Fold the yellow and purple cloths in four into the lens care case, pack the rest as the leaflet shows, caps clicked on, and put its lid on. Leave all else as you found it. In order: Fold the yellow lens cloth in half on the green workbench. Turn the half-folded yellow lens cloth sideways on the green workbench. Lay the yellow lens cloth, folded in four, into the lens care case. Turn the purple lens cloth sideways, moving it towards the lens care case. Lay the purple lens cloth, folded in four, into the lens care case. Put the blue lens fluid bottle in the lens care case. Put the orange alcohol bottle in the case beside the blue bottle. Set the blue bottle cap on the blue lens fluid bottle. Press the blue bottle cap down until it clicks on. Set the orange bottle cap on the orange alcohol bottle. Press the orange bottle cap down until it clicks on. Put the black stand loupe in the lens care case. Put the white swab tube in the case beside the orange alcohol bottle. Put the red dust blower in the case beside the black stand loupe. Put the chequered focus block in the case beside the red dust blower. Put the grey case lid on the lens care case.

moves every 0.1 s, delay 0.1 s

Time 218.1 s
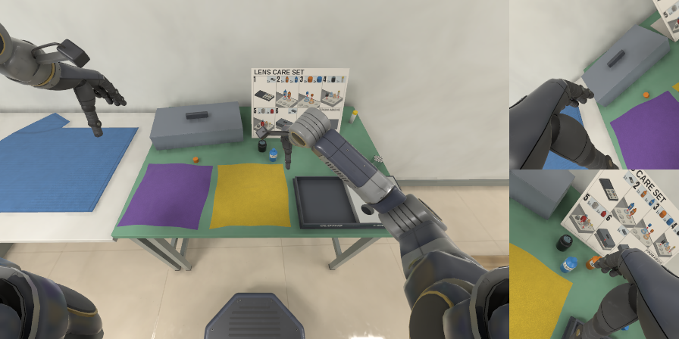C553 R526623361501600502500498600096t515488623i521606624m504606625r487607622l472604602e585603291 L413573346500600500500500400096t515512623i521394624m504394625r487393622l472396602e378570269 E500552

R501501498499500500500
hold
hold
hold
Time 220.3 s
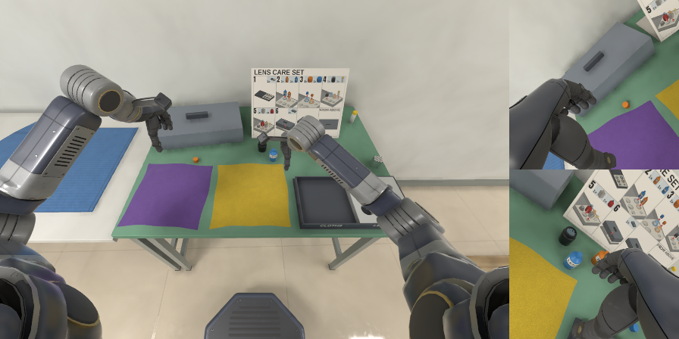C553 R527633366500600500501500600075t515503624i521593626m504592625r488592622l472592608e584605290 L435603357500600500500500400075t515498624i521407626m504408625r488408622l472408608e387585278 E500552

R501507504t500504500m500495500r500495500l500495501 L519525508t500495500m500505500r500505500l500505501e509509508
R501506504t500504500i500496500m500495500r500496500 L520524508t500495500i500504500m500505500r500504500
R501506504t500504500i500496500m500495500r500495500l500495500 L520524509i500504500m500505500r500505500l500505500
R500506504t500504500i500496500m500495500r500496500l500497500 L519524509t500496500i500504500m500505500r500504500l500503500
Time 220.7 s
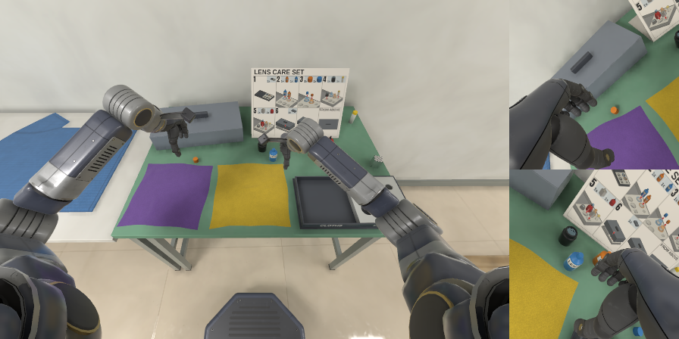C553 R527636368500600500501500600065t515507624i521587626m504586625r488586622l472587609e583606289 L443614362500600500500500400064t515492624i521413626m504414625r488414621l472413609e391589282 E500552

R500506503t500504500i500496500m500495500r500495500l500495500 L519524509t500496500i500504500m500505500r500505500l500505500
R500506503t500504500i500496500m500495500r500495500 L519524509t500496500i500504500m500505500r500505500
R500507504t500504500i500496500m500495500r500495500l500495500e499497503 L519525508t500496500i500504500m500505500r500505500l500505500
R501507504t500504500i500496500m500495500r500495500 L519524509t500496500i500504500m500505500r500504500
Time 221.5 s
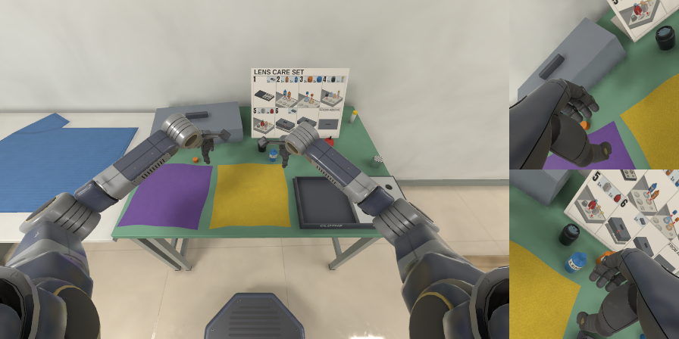C553 R526642372499600500501500600044t515516624i521577626m504574625r488575622l472576609e582606290 L460637371500600500499500400044t515483624i521423626m504426625r488426622l472424609e404597289 E500552

R501506503t500504500i500494500m500496500r500496500l500496500 L516521507t500496500i500506500m500504500r500504500l500504500
R500504503t500504500i500495500 L513516506t500496500i500505500
R500502501t500505500 L509511503t500496500
R500501500t500505499i500496499m500499499 L505505501t500493499i500505499m500502500
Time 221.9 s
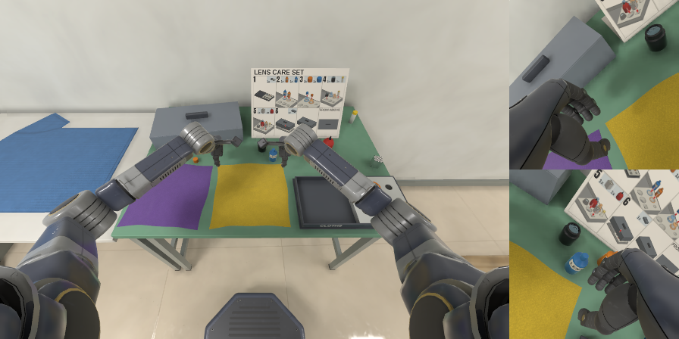C553 R526645374500600500501500600035t515520624i521571626m504570625r488571622l472573609e581607290 L465644374500600500499500400035t515479624i521429626m504430625r488429622l472427609e408599291 E500552

R500500499t501513497i500493498m500497499 Lt501485497i500508498m500504499
Rt500501500i501500500m499500500 Lt500499500i500499500m500499500
Ri500503501m500501501 Li500497501m500498500
Ri500504501
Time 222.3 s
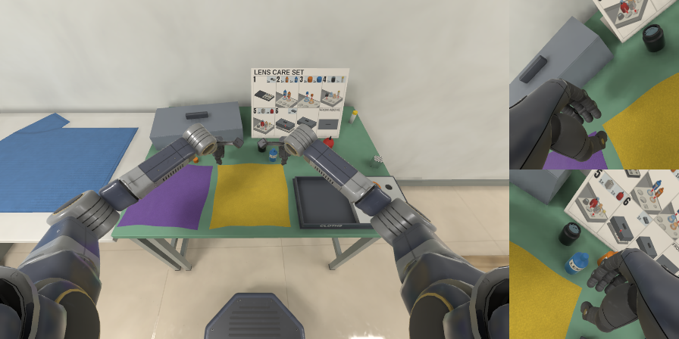C553 R527645374500600500501500600028t515526624i521568625m504569625r488571622l472572609e581607290 L466645374500600500499500400027t516473624i521432625m504431625r488430622l472428609e409600292 E500552

hold
hold
L500499498
hold
hold
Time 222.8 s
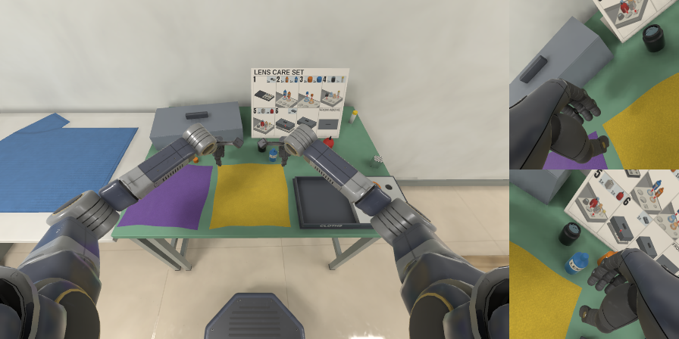C553 R527645374499600500501500600031t515524624i521570625m504570625r488571622l472572609e581607290 L466645374500600500499500400031t515476624i521430626m504430625r488430622l472428609e409600291 E500552

L500499499
hold
R500501499500501500500 L500500500
R500503499500504500500 L499503500500501500500
R500506500500507500500 L499507500500503500500
R500509500500509500500 L499510501500503500500
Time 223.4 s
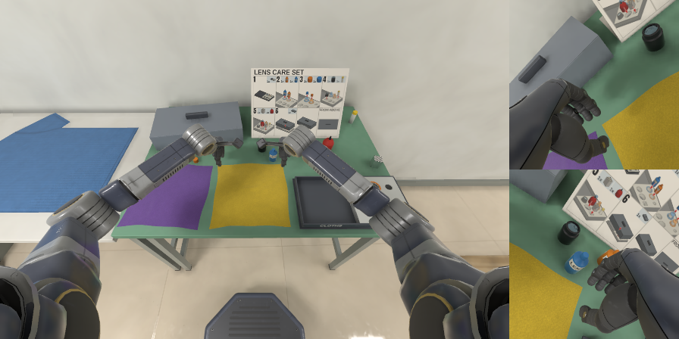C553 R526647374499600500506500600031t515524624i521570625m504570625r488571622l472572609e579607290 L466647374500600500497500400031t515476624i521430626m504430625r488430622l472428609e409600291 E500552

R499512500500510500500 L499512501500503500500
R499513501500512499500 L500514501500504500500
R500514501500511499500 L499515501500504500500
R500515501500507500500 L500515500500503500500
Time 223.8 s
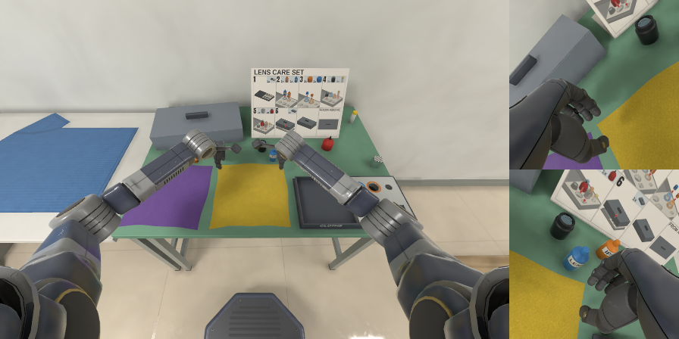C553 R526652375500600500521500598031t515524624i521570625m504570625r488571622l472572609e576608291 L465652375500600500493500400031t515476624i521430626m504430625r488430622l472428609e410602290 E500552

R500516502500504500500 L500515499e502502500
R501515502 L501515498
R500513501 L500513499
R500510500 L500510499
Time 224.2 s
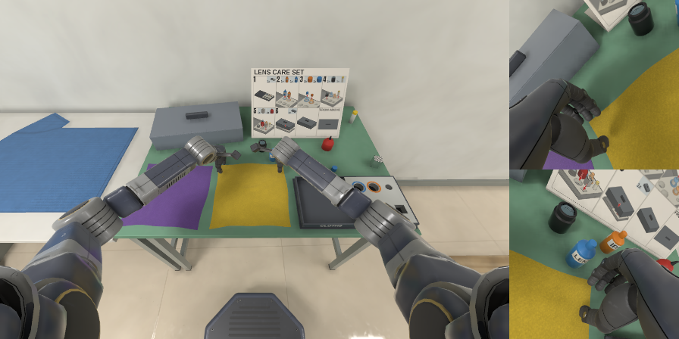C553 R526659376500600500526500596031t515524624i521570625m504570625r488571622l472572609e573610291 L466659375500600500491500400031t515476624i521430626m504430625r488430622l472428609e410603289 E500552

R500506500 L500506499
hold
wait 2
R501500499 L500500498
R501501499 L500501499
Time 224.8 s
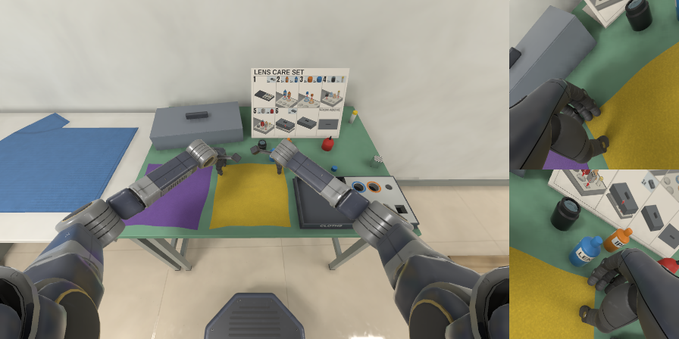C553 R526661376500600500526500597031t515524624i521570625m504570625r488571622l472572609e572611291 L465661375500600500491500400031t515476624i521430626m504430625r488430622l472428609e411605289 E500552

R500502498 L500501499
R500502498 L500501499
hold
R500503499 L500502499
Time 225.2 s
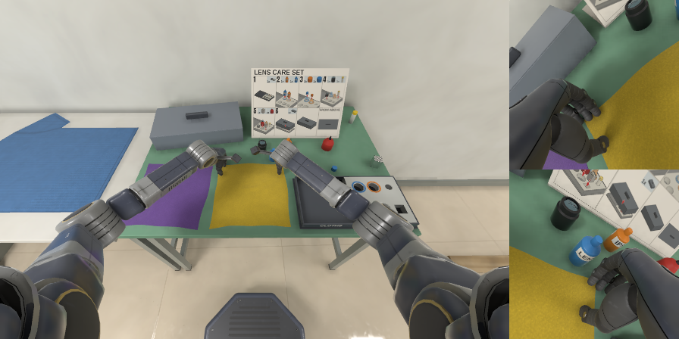C553 R526662376500600500526500596031t515524624i521570625m504570625r488571622l472572609e572611291 L465662375500600500491500400031t515476624i521431626m504430625r488430622l472428609e411605289 E500552

hold
Li501499499
Rt500499500m499501500 L500503499
hold
Lt500501500i500499500
Li499500501
Rt500504500i500498500m501499500r500494500l500494500 Lt500496499r500504500l500504500
Rt501514497i500493499m501496499 Lt501484496i499506499m500504499
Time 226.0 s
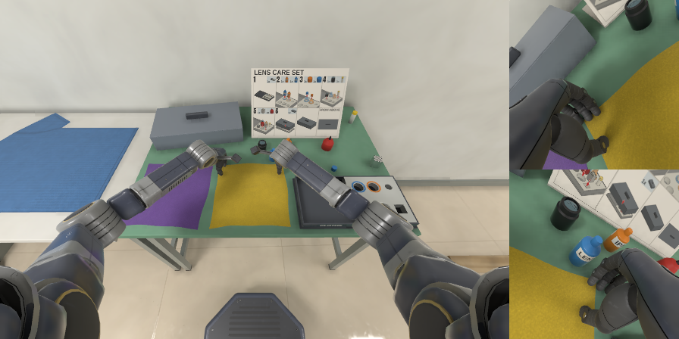C553 R526662377500600500526500596031t515524624i521570625m503570625r488571622l472572609e572611291 L465662376500600500491500400031t515476624i521430625m504430625r488430622l472428609e411605289 E500552

Rt502523493i500488497m501493498 Lt502472491i500512497m500507498
Rt502522493i500488497m500493498r500497500l500497500 Lt503474491i500514496m500508498r500502500l500502500
R500503498i500492498m500494499r500497500l500497500 Lt502481493i500511497m500507499r500503500l500503500
R500499499t498484506i500508503m500503502r500502500l500503500 L500499499t498521507i500493503m500497502r500499500l500499500
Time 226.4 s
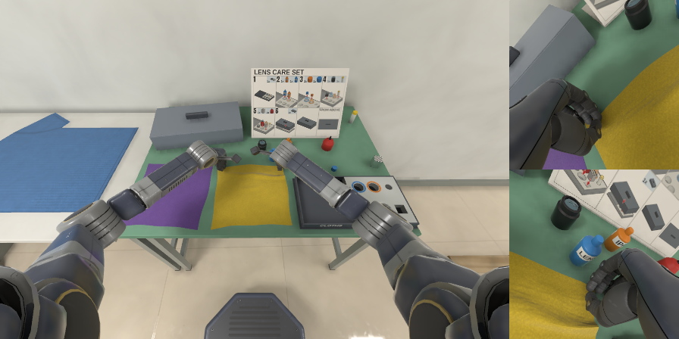C553 R526662376500600500526500596000t517546618i521557622m504562623r488564622l472565609e572611291 L465662375500600500491500400000t517450616i521441622m504438623r488434622l472432609e411605289 E500552

Ri500511504 Lt498523508i500491503m499494503
Ri500512503m500506502 Li500490503m499493503
Rt500493501i500509502m500502501 Li500491502m499495502
Rt500495500i500508501 Lm500496502
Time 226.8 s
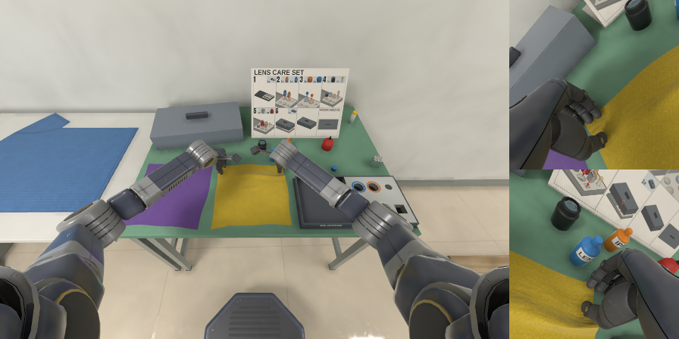C553 R526662377500600500526500596022t515530624i521566626m504567626r488566622l472569609e572611291 L465662376500600500491500400024t515472624i521433625m504433625r488433622l472431609e411605289 E500552

Rm500499500
Rt500498500
Rt500500501i501503500 Li501498501m500498501
R501502499501500500500t500502500i500498500m500499500r500495500l501494500 L500502499500500500500t500499500i501502500m500501500r500501500l500501500
R501503498503500499500t501511497i500492498m500496498 L500503499502500500500i500503500
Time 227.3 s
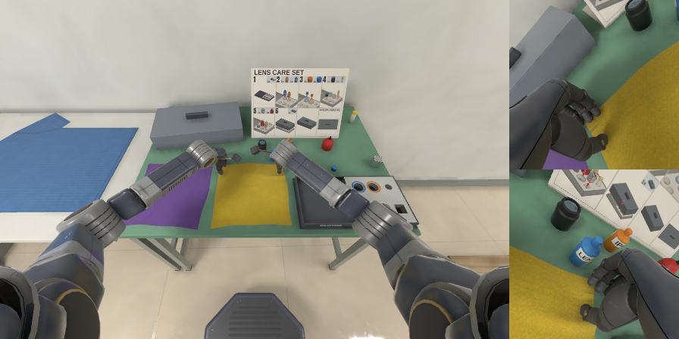C553 R526662377500600500526500597027t515526624i521570626m504567626r488567622l472569609e572611291 L465662376500600500491500400026t515473624i521431626m504432626r488433622l472431609e411605289 E500552

R500504498504500499500t502522493i499486496m500493497r500495500 L500504498502500500500i500503500m500502500
Rt503524492i500486496m500493498l500498500 Li500503500
Rt502515495i500492498 L500504499500500500500i500503499
R501502500t498484505i501507503m500505502r500504500l500504500 Lm500501499
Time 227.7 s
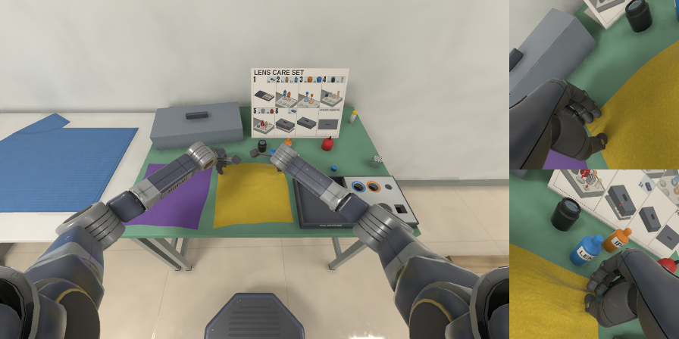C553 R526663377501600504526495596000t517547618i521557622m504559623r488561622l473563609e572612290 L465662376500600503491503400023t515472624i521434626m504434626r488434622l472432609e411606288 E500552

Rt498482506i500509503m499507503
R500500499i500510503m499508503 L500500500i500499500
Rt499488503i500509502m499506502
Rt499489503i500506502m500502501
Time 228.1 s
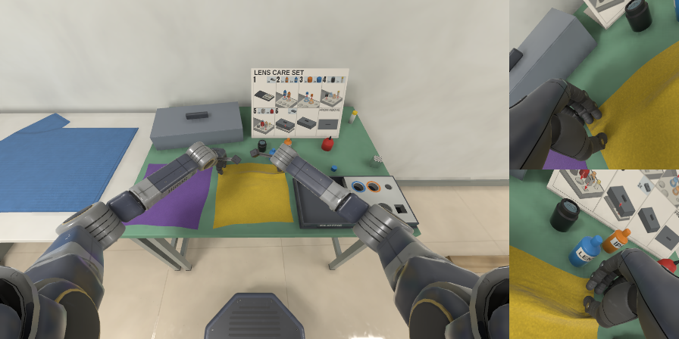C553 R526662377501600505526495596015t515536623i521565625m504566626r488565622l473567609e572612290 L466662376500600502491502400021t515471624i521435625m504435625r488434622l472432609e411605289 E500552

Rt500488503m500499500
Rt500488502
Rt500489502i500500499 L500500499
Ri500497499
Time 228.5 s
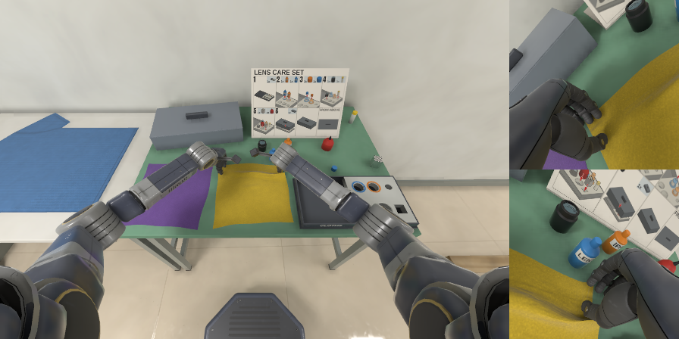C553 R526662377501600505526495596022t515531624i521569627m504566626r488565622l473567609e572612290 L465662376500600502491502400022t515472624i521435625m504435625r488434622l472432609e411605288 E500552

Ri500496499
Rm500498499r500499500 Ll500501500
Rt500503500i500493499m500494499r500495500l500495500 Lt500495500i500505500m500504500r500505500l500505500
R500503498t500505500i500494500
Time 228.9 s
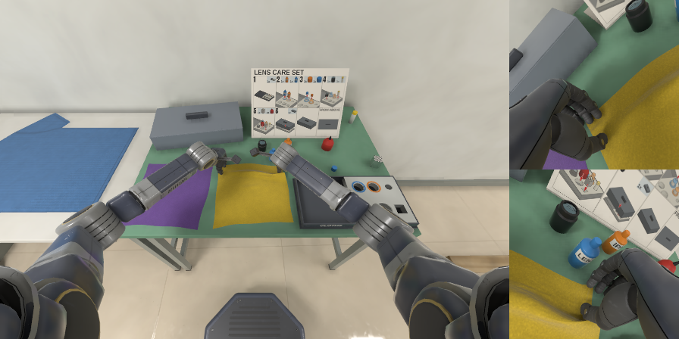C553 R526661377501600505526495596022t515528625i521565626m504565626r488565622l473567609e572612290 L465662376500600502491502400022t515472624i521435625m504435625r488434622l472432609e411606288 E500552

Ri500495500m500495500r500495500 Lt500495500i500505500m500504500r500505500l501505500
Rt500505500i500495500m501495500r500495500l500495500 Lt500495500i500505500m500504500r500505500l501505500
Rt500505500i500494500m500495500r500495500l500495500 Lt500496500i500505500m500504500r500505500l500505500
Rt501505500i500494500m500495500r500495500l500495500 Lt500495500i500505500m500504500r500505500l500505500
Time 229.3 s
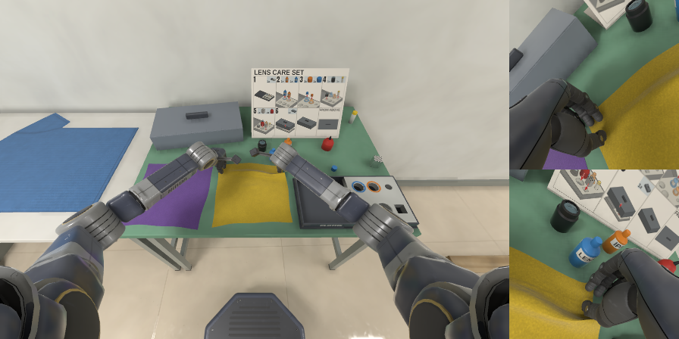C553 R526661377501600504526496596011t514533624i521559626m504559625r488559622l473562609e572612290 L466662376500600502491502400011t515467624i521441625m504440625r488440622l473438609e411606288 E500552

Rt501505500i500494500m500495500r500495500l500495500 Lt500495500i500505500m500504500r500505500l500505500
Rt501505500i500494499m500495500r500495500l500495500 Lt500495500i500505500m500504500r500505500l500505500
Rt500504500i500494499m500495500r500494500l500495500 Lt500495500i500506500m500504501r500505500l500505500
Rt500504500i500495499m500495500r500494500l500495500 L500501499t500494500i500506499m500505500r500505500l500505500
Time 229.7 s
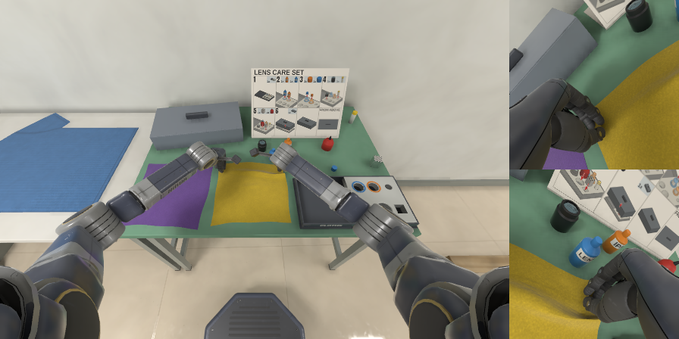C553 R526662377501600504526496596000t515539624i521552626m504552625r488553622l472555609e572612290 L465662376500600502491502400001t515461625i521447626m504445625r488446622l472444609e411606288 E500552

Rt500505500m500496500l500496500 L500502499t500494500i500505499m500505500r500505500l500505500
Rt500506500 Lt500493499m500506499r500504500
Rt500507500 Lt501490496i499506498m500502499
Rt501510497i499494498m501497499 L500503500t502475490i498515494m501507497
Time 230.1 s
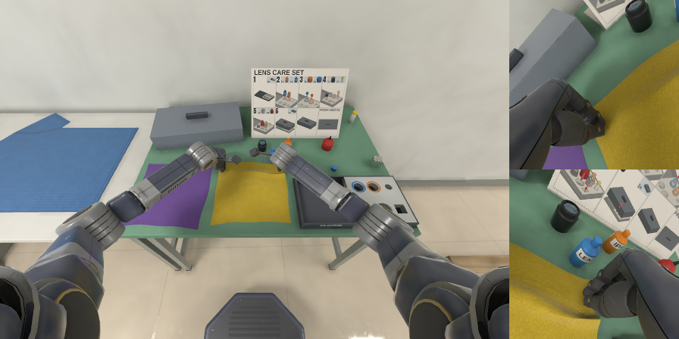C553 R526661377501600505526495596000t515541625i521550626m504548626r488547622l472550609e572612290 L466662376501600503491503400000t515459626i522449626m504450626r488452622l472450609e411606288 E500552

Rt503523490i498486494m501493496 Lt504463482i497521490m501509495
Rt505536482i497479490m501489494 L500502500t505462481i496522489m501510495
Rt505538481i498477489
Ri498477489
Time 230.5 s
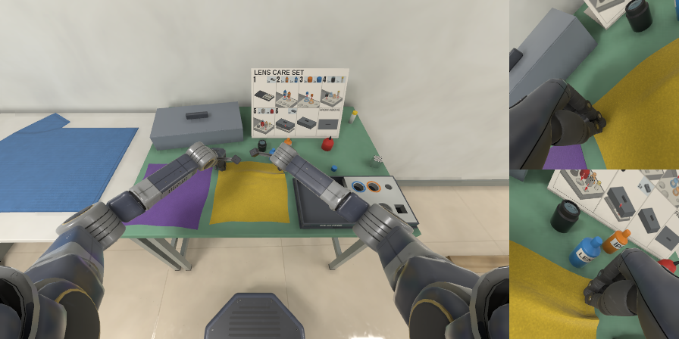C553 R526662377501600504526495596000t515545625i521551626m506547625r488547622l472549609e572612290 L465662376500600503491503400000t514453624i523451625m505452625r488453622l472451609e411606288 E500552

Rt504535481
R500503499 L501502499
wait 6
R500504499
hold
hold
R501503499
hold
hold
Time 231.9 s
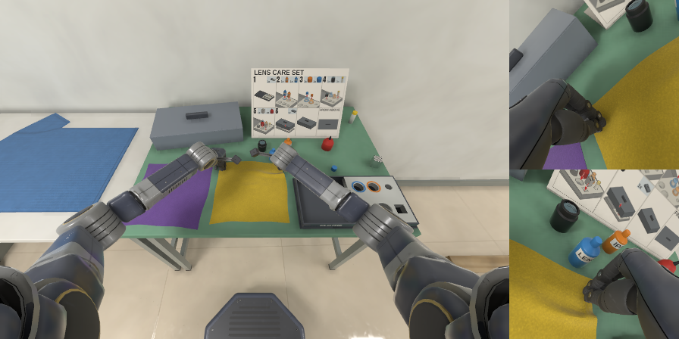C553 R526662377501600505526495596000t516546625i522552626m507546625r488547622l472549609e572612290 L465662376500600503491503400000t514452624i523450626m505452625r488453622l472451609e411606288 E500552

R500504499
hold
hold
R501503499
hold
hold
hold
hold
hold
hold
hold
R500504499
hold
hold
R501503499
hold
hold
hold
hold
hold
R500504499
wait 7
R501501498t503533482i496477489r500501500 L500500499t505468483i496520490
R501499498t502523489i497484493m498495496r500502500l500502500 L500497498t503478490i497515494m499506497r500499500l500499500
R500496498t500501497i499499498m498506499r500509500l500508500 L501493498t501501498i498500498m499495499r499490501l500492500
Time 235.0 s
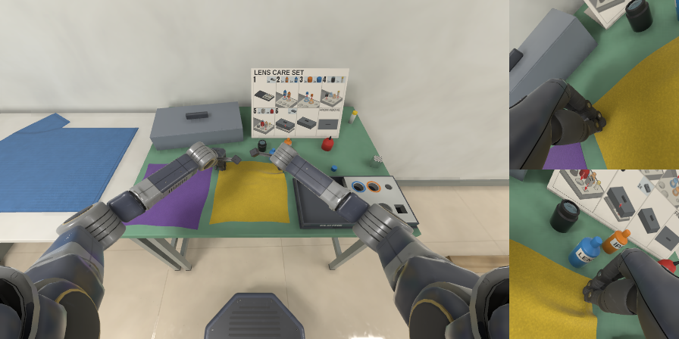C553 R526662377501600504526495596000t516546625i523551626m507546625r488547622l472549609e572612290 L465662376500600502491502400000t514452624i522449626m505451625r488453622l472451609e411606288 E500552

R500492497500499500500t499496500i498502500m497506501r500506500l500505500 L501490498t501505500i500500499m499497500r500495500l500495500
R501489496t498486501i495510500m499510501r500509500l500509500 L500490496t502513500i502493499m500489501r500489500l500491500
R501490496499499500500t499493501i498503500m499505501r500503500l500504500 L500490495499500500500t502507501i501498500m500496501r500497499l500496500
R500493496t500488501i499510500m500512500r500508499l500510500 L500492496t501512500i500490500m500490500r500493499l500491500
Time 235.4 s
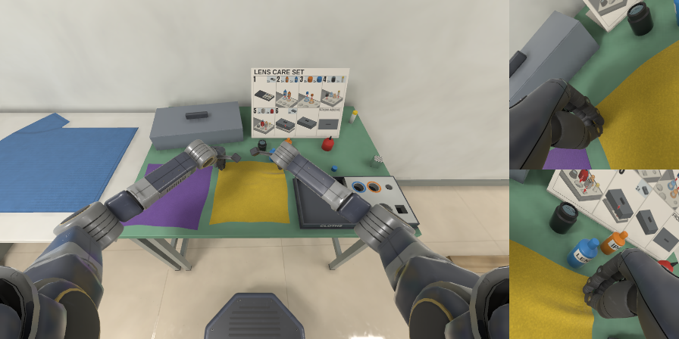C553 R526659375501600504525496597000t515542624i522554626m504553625r488554622l472556609e573612289 L466659375500600502491502400000t514458624i521446625m504446625r488446622l472445609e410605287 E500552

R500495496499499500500t500497500i499502500m499503500r500503500l500503500 L501495496t500504500i501497500m500497499r500497500l500495500
R500496494500498500500t500490500i499509500m500510500r500509500l500508500 L501496495t500511500i500489500m500489500r500491500l499489500
R500496493500497500500t500498500i500501500m500502500r500503500l500502500 L501497493t500503500i500497500m500497500r500496500l500496500
R500497492500496501500t500490500i500510500m500510500r500510500l501510500 L501497491t500510500i500490500m500490500r500490500l500490500
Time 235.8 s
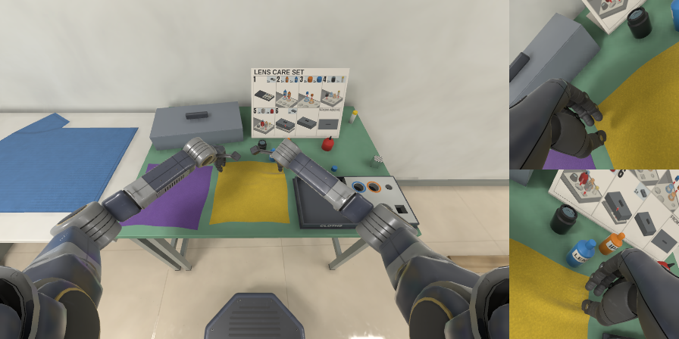C553 R526657373501600503523497597017t515531625i521563626m504563625r488563622l472565609e575612288 L466656373500600502491502400020t515470624i521436625m504436625r487437621l472434609e409605287 E500552

R499497491500496501500t500498500i500502500m500502500r500503500l500502500 L501497490500499500500t500503500i500497500m500498500r500496500l501497500
R499497490499497500500t500490500i500510500m500509500r500510500l500510500 L501497490t500510500i500490500m500490500r500489500l501490500
R499498489499497500500t500499500i500501500m500501500r500502500l500501500 L502498490t500503500i500498500m500498500r500497500l501498500
R499498489500496500500t500491500i500509500m500509500r500509500l500509500 L502498490t500510500i500490500m500490500r500490500l500491500
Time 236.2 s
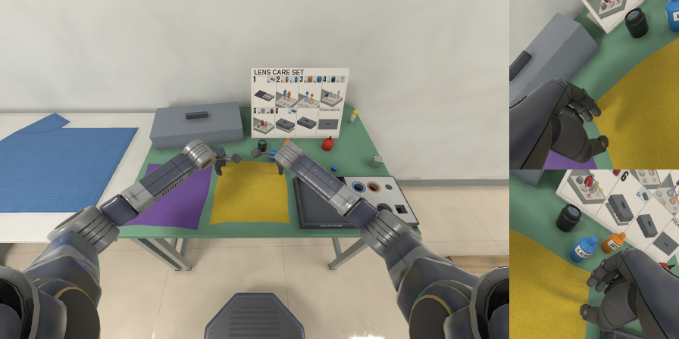C553 R526655370500600502517498598032t515524625i521570626m504570626r488571622l472573610e577614285 L466655369500600502492502400035t515478624i521428625m504428625r487428622l472425609e408606285 E500552

R499498489500496500500t500499500i500501500m500501500r500501500l500501500 L501498489t500503500i500498500m500498500r500498500l500498500e497500497
R499498490499497500500t500490500i500509500m500509500r500509500l500509500 L501498489t500510500i500490500m500490500r500490500l500490500e497500497
R500499490499497500500t500498500i500501500m500501500r500501500l500501500 L501498489t500502500i500498500m500498500r500498500l500498500e498502497
R499499490500497500500t500491499i500509499m500509499r500509500l500509500 L502499490500499500500t500510500i500490500m500490500r500490500l500490499e499503497
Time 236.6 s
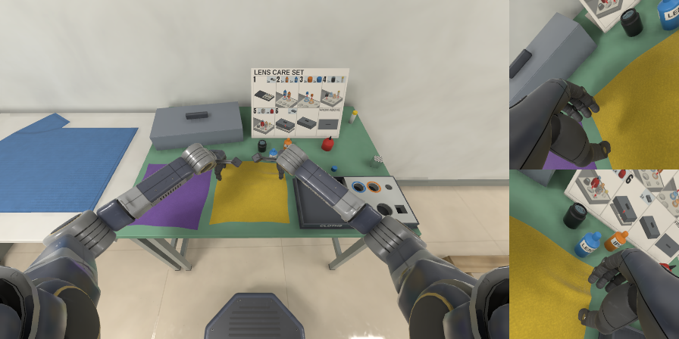C553 R525655366500600502512498599044t515517625i521576626m504576626r488577622l472579610e578615283 L467654365500600502492502400050t515485624i521421626m504421626r487420622l472418610e406607282 E500552

R500500490500497500500t500499499i500501499m500501499r500501500l500501499e505500496 L502500491t501502500i500498500m500498500r500498500l500498500e500502497
R499500490500497500500t500491500i500509500m500509500r500509500l501509499 L501500491t501510500i500490500m500490500r500490500l501493499
R500501490500497500500t500497500i500503500m500503500r500503500l501502499 L501501490t500503500i500497500m500497500r500497500l500498500
R499501490500497500500t500489500i500511500m500511500r500511500l500509499 L501502490t500510500i500490500m500490500r500490500l500492497
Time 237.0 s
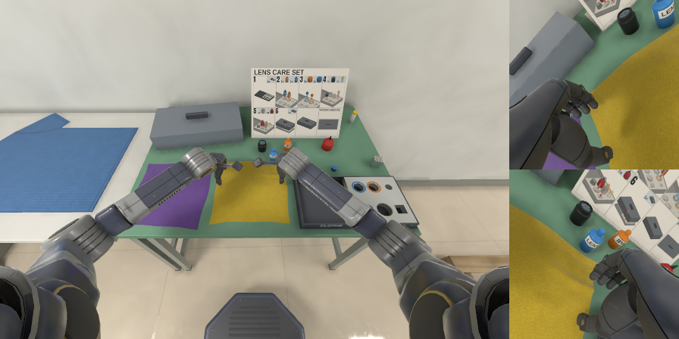C553 R525655362500600502508498600053t515513624i521581625m504581625r488581622l472583609e580616281 L467654361500600502493502400060t515491625i521415626m504415626r487415622l472413609e406608281 E500552

R499501491500497500500t501497500i500503500m500503500r500503500l500502500 L502501491t500504500i500497500m500497500r500497500l500496499
R499503491499496500500t501490500i500510500m500510500r500510500l500509498 L501502491500499500500t500510500i500491500m500491500r500491500l500492497
R500504490499497500500t500496500i500503500m500503500r500503500l500503499 L501503490t500505500i500496500m500496500r500496500l500495498
R500503490500497500500t500489500i500511500m500511500r500511500l500509496 L501504491t500509500i500493500m500491500r500491500l500493497
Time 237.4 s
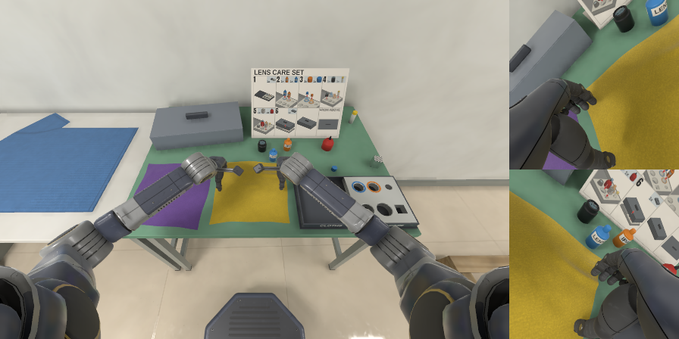C553 R524656358500600501502499600074t515503625i521592626m504591625r487592622l472593608e581618276 L468656357501600502493502400081t515501625i521405626m504405626r487405622l472404607e406611277 E500552

R499503491500497500500t500496500i500504500m500504500r500504500l500503499 L502504491t500505500i500495500m500495500r500495500
R499504491500497500500t500489499i500509499m500511500r500511500l500508496 L502504491t500507499i500493499m500492500r500492500l499494497
R499504492500497500500t500495500i500504500m500505500r500505499l499505497 L501504492499499500500
R500503493500498500500t500492499i500507499m500508500r500507499l500507496 L501503494t500504499i500496499m500495500r500495500l499496498
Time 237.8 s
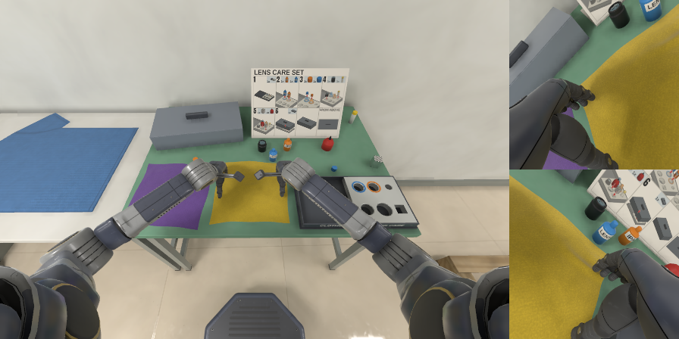C553 R524658354500600501498499600088t515495625i521599626m504599625r487599622l472598606e582619274 L468657354500600502493502400095t515508624i521398625m504398626r487398622l472400604e406612275 E500552

R500503494 L501502495
R500501497500499500500t500497499r500503500l500501499
Rl500501500
Ri500501500l500500501
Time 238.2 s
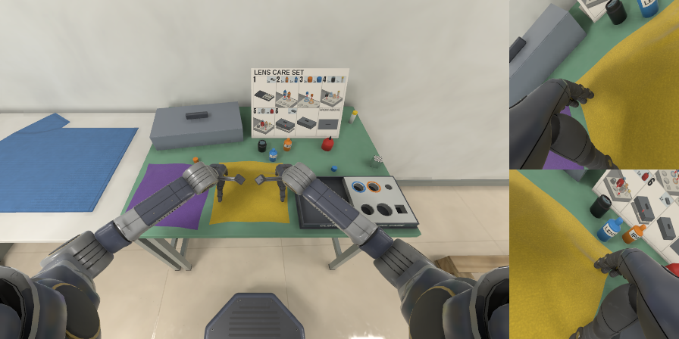C553 R524659352500600501496499600096t515488623i521605624m504606626r487606621l472604602e582620272 L469659352501600501494501400096t515512623i521394624m504394626r487393622l472396602e406613274 E500552

Rl500501500
hold
R500500499 L500501499
R500502498 L500503499501500501500
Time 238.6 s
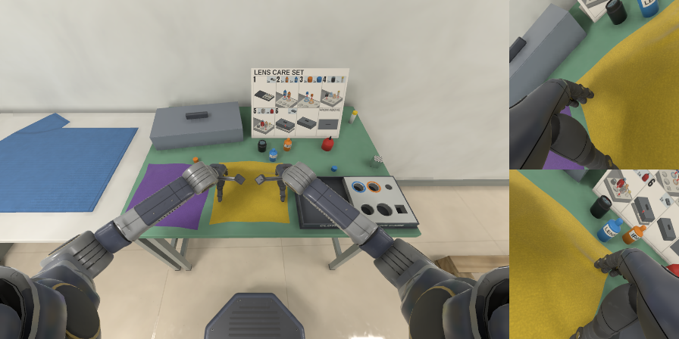C553 R524659353500600501495499600096t515487623i521605625m504606625r487607621l472604602e582620272 L469659352501600501494501400096t515512623i521394624m504394626r487393622l471396602e406613274 E500552

R500504498 L499505499
R501505499 L499506499
R500504499 L500505499
R500502498
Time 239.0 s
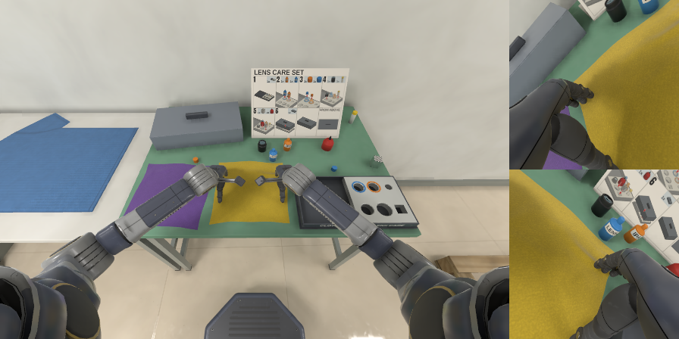C553 R524661352500600501495499600096t515487623i521605625m504606625r487607621l472604602e582621271 L468661352500600501494501400096t515512623i521394624m504394626r487393622l471396602e406614273 E500552

hold
hold
hold
R500501499501500501500 L500501498
